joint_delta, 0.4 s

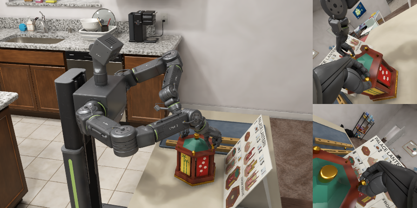R joints 99 46 -93 94 81 -54 23, 609 -142 186, 7 4 -100, 86 50 8, 8, tips 12 28 105, 20 49 106, 5 49 106, -8 35 50, -18 34 45. L joints 114 22 -107 117 68 -52 67, 459 -58 176, 7 -3 -100, -77 64 -8, 9, tips 13 -28 104, 20 -49 105, 5 -50 105, -8 -36 48, -18 -35 44. Torso joints 681. Base. Camera 678 -1396 979, -22 88 -43, 97 24 -2

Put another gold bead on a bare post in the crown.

R486513496521470526518492t501506498i499497499m500496499r500500500l500500500 L500500500500500500500491t500492498i499504499m501503499r500500500l500500500 B500500500
